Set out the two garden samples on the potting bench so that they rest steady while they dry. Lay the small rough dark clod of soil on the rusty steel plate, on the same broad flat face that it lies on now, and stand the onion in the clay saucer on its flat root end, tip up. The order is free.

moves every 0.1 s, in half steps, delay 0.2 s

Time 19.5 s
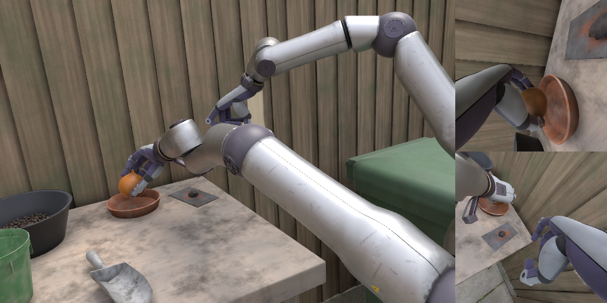C517 R499565521499600499415500552018t517523615i526580614m505536598r489531588 L427590504429570493523514404066t517492636i526410638m506409638r485415634

L500508500501502498500
L500512500
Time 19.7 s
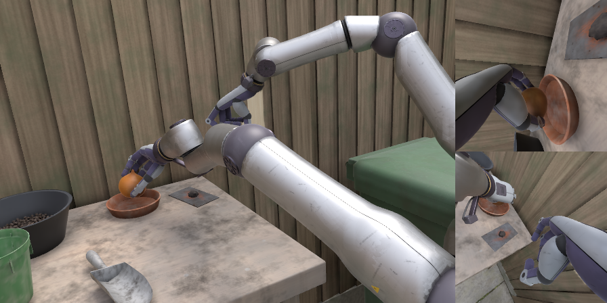C517 R499565521499600499415500552018t517523615i526580614m505536598r489531588 L427590504429570493523514404066t517492636i526410638m505409638r485415634

L500510500
L502512501
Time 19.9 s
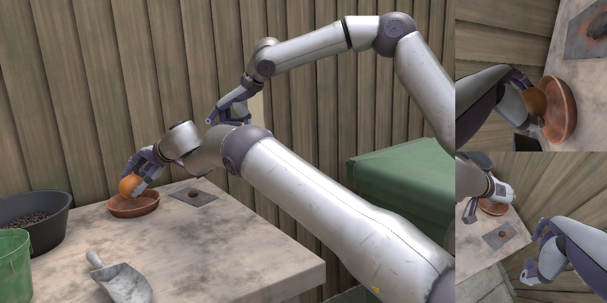C517 R499565521499600499415500552018t517523615i526580614m505536598r489531588 L427591504429570494522514403066t517492636i526410638m505409638r485415634

L502512501
L502512501
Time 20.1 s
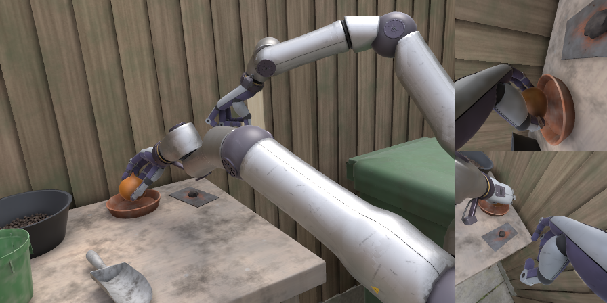C517 R499565521499600499415500552018t517523615i526580614m506536598r489531588 L427592504429571494522514404066t517492636i526410638m505409638r485415634

L500510500
L500510500
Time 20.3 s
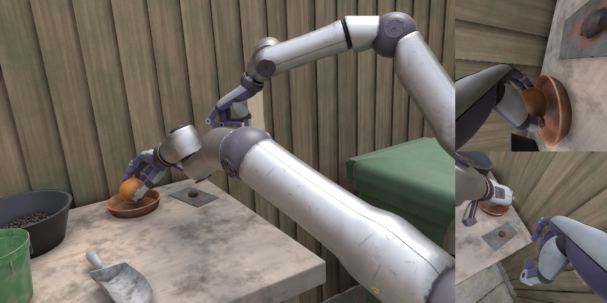C517 R499565521499600499415500552018t517523615i526580614m506536598r489531588 L427594505429570494522514403066t517492636i526410638m505409638r485415634

L500510500
L500508500
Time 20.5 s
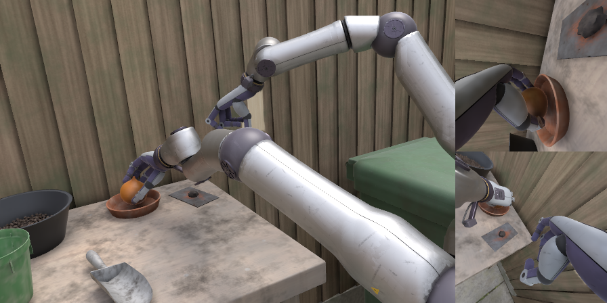C517 R499565521499600499415500552018t517523615i526580614m506536598r489531588 L427595505429571494522514403066t517492636i526410638m505409638r485415634

L501508498
L501506498
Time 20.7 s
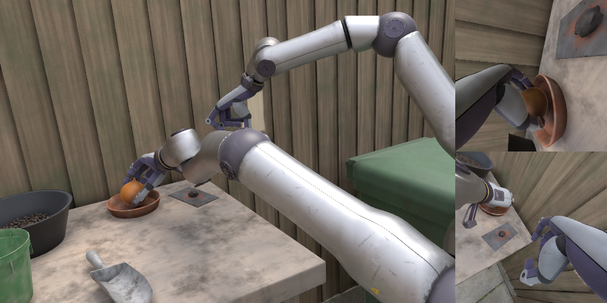C517 R499565521499600499415500552018t517523615i526580614m505536598r489531588 L427596505429571494522514403066t517492636i526410638m506409638r485415634

L498506499
L500508500
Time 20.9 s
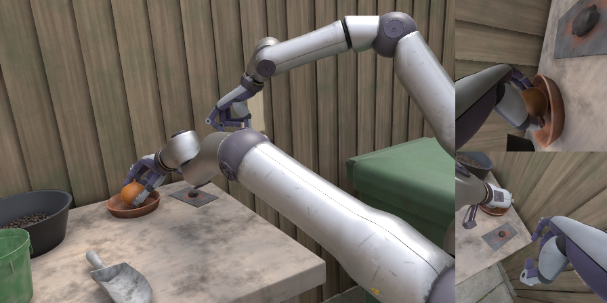C517 R499565521499600499415500552018t517523615i526580614m506536598r489531588 L427597504429571494522514403066t517492636i526410638m506409638r485415634

L500498500
L500498500t502486500
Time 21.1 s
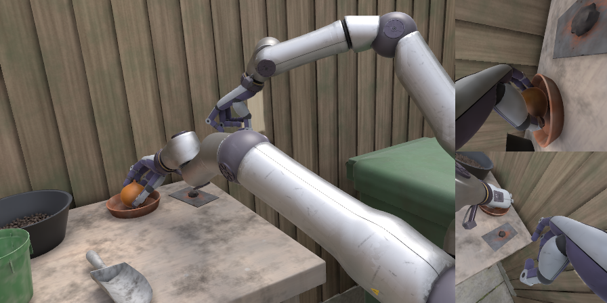C517 R499565521499600499415500552018t517523615i526580614m506536598r489531588 L427597505429570494522514404066t516492636i526411638m506409638r485415634

hold
hold
